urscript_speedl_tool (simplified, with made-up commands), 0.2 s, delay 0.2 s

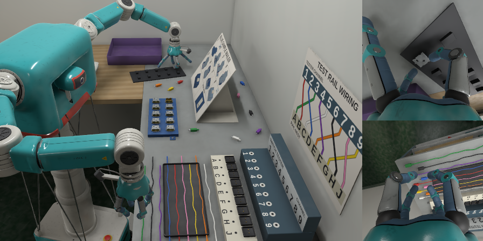R -111 703 580, -1 100 1, 83 0 56, 33, tips 0 -23 123, 22 0 123, 0 23 123, -23 0 123. L -23 845 1733, 1 100 0, 34 -1 -94, 36, tips 0 25 111, 96 0 108, 0 -24 111, -96 0 108. Base. Camera 870, 1 58 82, 100 -2 0

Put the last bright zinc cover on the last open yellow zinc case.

right: speedl(in_tool([0.000, 0.000, 0.000, 0.00, 0.00, 0.00]), a=5)
right: rq_move(189)
right: set_thumb([0.000, 0.000, 0.000])
right: set_index([0.000, 0.000, 0.000])
right: set_middle([0.000, 0.000, 0.000])
right: set_ring([0.000, 0.000, 0.000])
left: speedl(in_tool([-0.002, -0.001, 0.025, 0.00, 0.00, 0.00]), a=5)
left: rq_move(183)
left: set_thumb([0.000, 0.000, 0.000])
left: set_index([0.000, 0.000, 0.000])
left: set_middle([0.000, 0.000, 0.000])
left: set_ring([0.000, 0.000, 0.000])
set_base([0.000, 0.000, 0.00])
